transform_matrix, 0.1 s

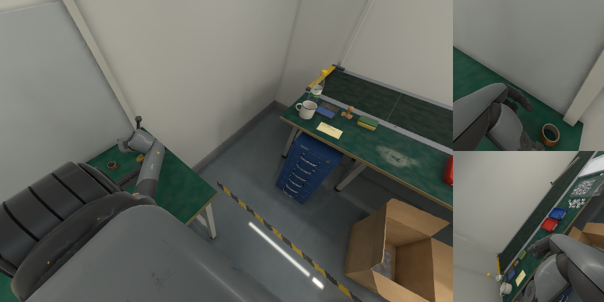R 487 -316 438, 63 76 -20, 68 -65 -34, 96, tips 17 -13 122, 29 106 123, 6 107 125, -18 107 121. L 335 725 56, 52 42 -75, 71 -70 10, 35, tips 17 -11 124, 27 -81 125, 6 -44 75, -13 -40 67. Base. Head 35 52. Camera 112 43 716, 51 35 -79, 57 -82 0
right matrix: 0.387 0.678 0.625 0.487 -0.082 -0.650 0.755 -0.316 0.918 -0.343 -0.197 0.438; gripper: 0.096; thumb: 0.017 -0.013 0.122; index: 0.029 0.106 0.123; middle: 0.006 0.107 0.125; ring: -0.018 0.107 0.121
left matrix: 0.476 0.711 0.517 0.335 0.582 -0.696 0.422 0.725 0.660 0.100 -0.745 0.056; gripper: 0.035; thumb: 0.017 -0.011 0.124; index: 0.027 -0.081 0.125; middle: 0.006 -0.044 0.075; ring: -0.013 -0.040 0.067
base: 0.000 0.000 0.000
head: 0.603 0.909

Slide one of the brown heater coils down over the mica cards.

right matrix: 0.387 0.678 0.625 0.487 -0.082 -0.650 0.755 -0.316 0.918 -0.344 -0.197 0.438
left matrix: 0.475 0.712 0.517 0.335 0.582 -0.695 0.422 0.725 0.660 0.100 -0.745 0.057; gripper: 0.036; index: 0.026 -0.082 0.125; ring: -0.013 -0.041 0.066
